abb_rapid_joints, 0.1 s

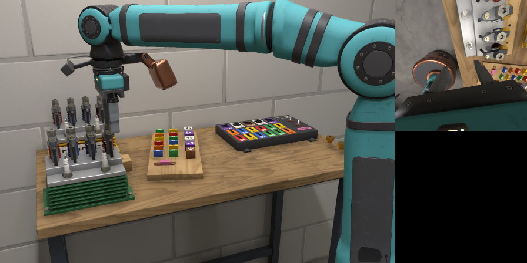R joints -37 -1 92 0 88 134, 534 356 223, 0 0 -100, 99 -12 0, 60. Base. Camera -335 613 531, 82 -46 -35, -49 -87 0
MoveAbsJ [-37.0,-0.5,91.8,0.0,88.5,133.8], vmax, fine, tool0;
g_MoveTo 59.8;
Set_base [0.0,0.0,0.0];

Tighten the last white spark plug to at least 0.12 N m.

MoveAbsJ [-37.0,-0.1,87.0,0.0,92.9,133.9], vmax, fine, tool0;
Set_base [-0.2,0.1,0.0];
